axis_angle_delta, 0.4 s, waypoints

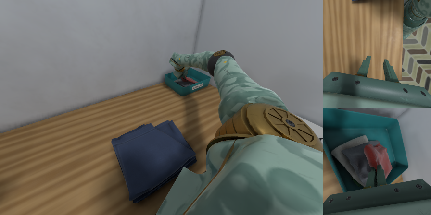R 502 -776 890, -1 -67 -74, -33 -70 63, 4. L 487 224 1033, -6 -25 -97, -82 56 -9, 36. Base. Head -52 42. Camera 170 -66 1262, 46 -58 -67, -79 -62 0

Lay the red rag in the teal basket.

right position: 0.6 1.0 -1.1; rotation: 0.95 -0.32 0.07 6.7; gripper: 0.6
left position: 0.0 0.1 0.0
base: 0.0 0.0 0.0
